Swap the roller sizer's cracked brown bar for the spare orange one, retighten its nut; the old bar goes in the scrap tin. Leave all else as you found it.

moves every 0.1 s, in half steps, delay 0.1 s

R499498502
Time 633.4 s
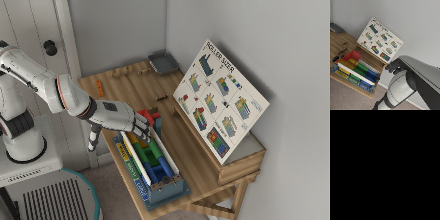C545 R466719434500600499592500539136t521485675i530648677m506649678r482650673l460647646e368683487

R499494502
R499480502e500482500
R499464502e500464500
R499450502e500456500
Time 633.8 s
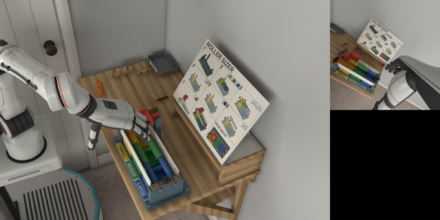C545 R466716434500600499592500539136t521485675i530648677m506649678r482650673l460647646e368682487

R497448501e501458498
R497452501e501458498
R500458500e500458500
R500460500e500458500
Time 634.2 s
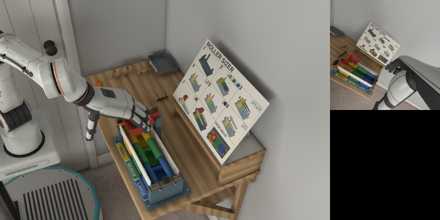C545 R466705434500600499592500539136t521485675i530648677m506649678r482650673l460647646e368673487

R499468502e497458503
R499484502e497470503
R499496502
hold
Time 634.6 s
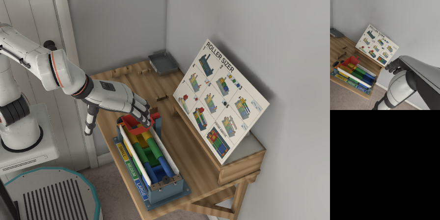C545 R466700434500600499592500539136t521485675i530648677m506649678r482650673l460647646e368664487

hold
hold
hold
B503493500
B508481500
